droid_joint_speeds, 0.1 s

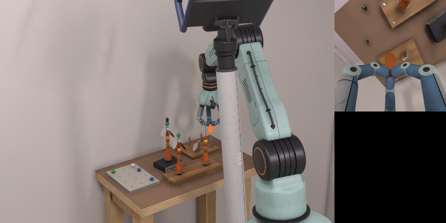R joints 20 28 87 3 57 -49, 507 -181 127, 0 0 -100, 88 47 0, 4, tips 0 -10 132, 9 5 132, -9 5 132. Torso joints 283. Base. Camera -991 1041 937, 77 -53 -36, -57 -82 -2

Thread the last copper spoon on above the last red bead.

[-0.03, -0.13, 0.13, 0.00, -0.02, -0.65, 1.00, 0.000, 0.000, 0.000, 0.000, 0.000, 0.000, 0.000, 0.000, 0.000, 0.000, 0.000, 0.000, 0.00]
